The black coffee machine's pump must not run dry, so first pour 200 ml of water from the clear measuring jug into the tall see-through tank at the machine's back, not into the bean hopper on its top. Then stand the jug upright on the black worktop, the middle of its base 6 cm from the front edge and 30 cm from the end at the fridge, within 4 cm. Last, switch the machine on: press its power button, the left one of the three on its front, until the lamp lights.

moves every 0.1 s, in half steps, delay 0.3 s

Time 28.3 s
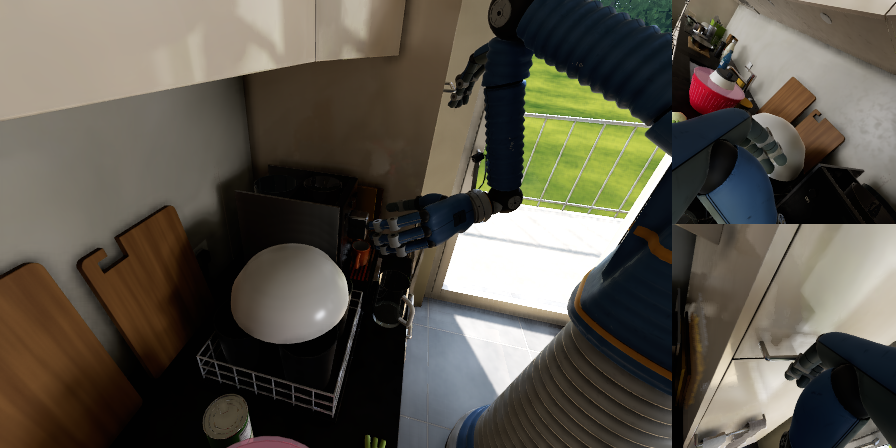C532 R607542488500600500447500585154t526483696i537667699m507668700r478668694e730439474 L536607430418536545548500588111t526494698i537357700m507357700r478356694e588486429

Lt535479502i501484497m500490501r500497500
Lt577441487i504460489m500462499r498478498
Lt587403459i508427465m500426484r496458493
Lt549382432i507442468m501418467r493431473
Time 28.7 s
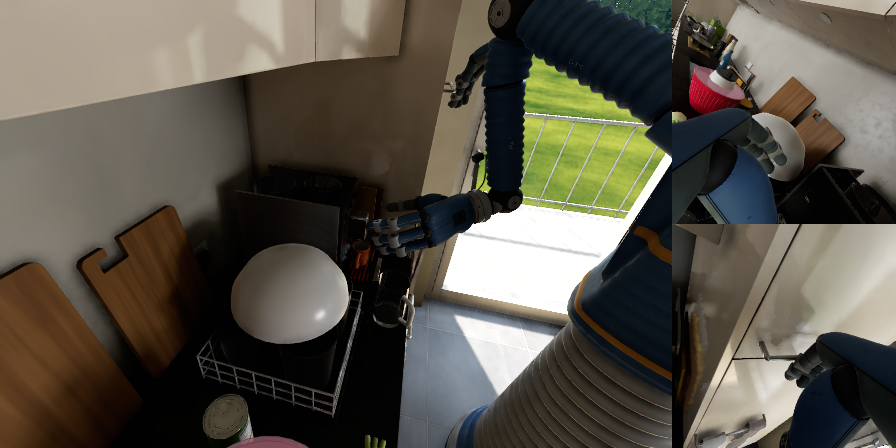C532 R607542488500600500447500585154t526483696i537667699m507668700r478668694e730439474 L536607430418536545548500588110t535490699i537353699m507355700r478356694e588486429

Lt494396431i506459468m501442466r493438467
Lt473437458i503484484r496467478
Lt490481485i500494495m500495495r498486487
Lt497505505i492523521m499521517r500501500
